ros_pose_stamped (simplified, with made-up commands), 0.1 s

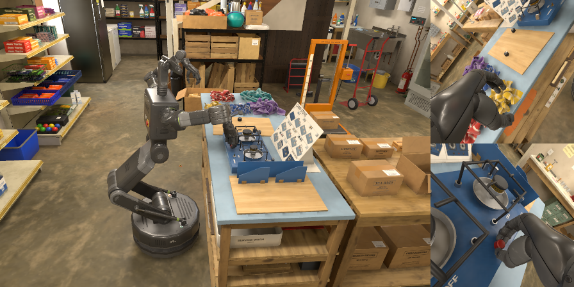R 380 -308 67, 0 -1 -100, 3 -100 1, 12, tips 14 33 123, 23 60 124, 6 60 125, -10 43 56, -22 42 51. L 333 402 243, 0 0 -100, -77 64 0, 53, tips 15 -13 124, 24 -81 125, 6 -81 125, -10 -40 66, -22 -39 59. Base. Camera -266 -1750 962, 30 82 -49, 94 -33 3
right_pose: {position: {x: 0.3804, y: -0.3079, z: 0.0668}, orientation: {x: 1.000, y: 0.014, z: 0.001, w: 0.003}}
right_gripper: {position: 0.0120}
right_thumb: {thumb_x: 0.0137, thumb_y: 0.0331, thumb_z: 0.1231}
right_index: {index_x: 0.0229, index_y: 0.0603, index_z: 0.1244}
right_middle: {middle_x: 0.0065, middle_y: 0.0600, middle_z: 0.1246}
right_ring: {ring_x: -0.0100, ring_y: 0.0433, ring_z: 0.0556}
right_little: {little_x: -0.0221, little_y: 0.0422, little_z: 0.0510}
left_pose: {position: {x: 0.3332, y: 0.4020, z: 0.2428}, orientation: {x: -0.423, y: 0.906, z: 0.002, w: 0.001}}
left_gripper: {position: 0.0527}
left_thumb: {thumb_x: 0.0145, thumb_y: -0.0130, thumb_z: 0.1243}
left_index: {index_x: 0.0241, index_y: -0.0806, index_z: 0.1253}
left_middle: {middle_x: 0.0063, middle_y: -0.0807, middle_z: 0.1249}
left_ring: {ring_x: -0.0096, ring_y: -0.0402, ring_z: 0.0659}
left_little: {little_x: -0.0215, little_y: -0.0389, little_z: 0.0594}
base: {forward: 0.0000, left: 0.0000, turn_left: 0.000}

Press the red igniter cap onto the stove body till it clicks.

right_pose: {position: {x: 0.3807, y: -0.3077, z: 0.0653}, orientation: {x: 1.000, y: 0.015, z: 0.001, w: 0.002}}
right_gripper: {position: 0.0000}
right_thumb: {thumb_x: 0.0167, thumb_y: 0.0564, thumb_z: 0.1141}
right_index: {index_x: 0.0212, index_y: 0.0471, index_z: 0.1196}
right_middle: {middle_x: 0.0060, middle_y: 0.0496, middle_z: 0.1201}
right_ring: {ring_x: -0.0103, ring_y: 0.0427, ring_z: 0.0557}
right_little: {little_x: -0.0217, little_y: 0.0423, little_z: 0.0511}
left_pose: {position: {x: 0.3331, y: 0.4020, z: 0.2429}, orientation: {x: -0.423, y: 0.906, z: 0.002, w: 0.001}}
left_gripper: {position: 0.0532}
left_thumb: {thumb_x: 0.0146, thumb_y: -0.0125, thumb_z: 0.1243}
left_index: {index_x: 0.0240, index_y: -0.0800, index_z: 0.1252}
left_middle: {middle_x: 0.0063, middle_y: -0.0800, middle_z: 0.1249}
left_ring: {ring_x: -0.0096, ring_y: -0.0403, ring_z: 0.0655}
left_little: {little_x: -0.0213, little_y: -0.0389, little_z: 0.0594}
base: {forward: 0.0001, left: 0.0000, turn_left: 0.000}
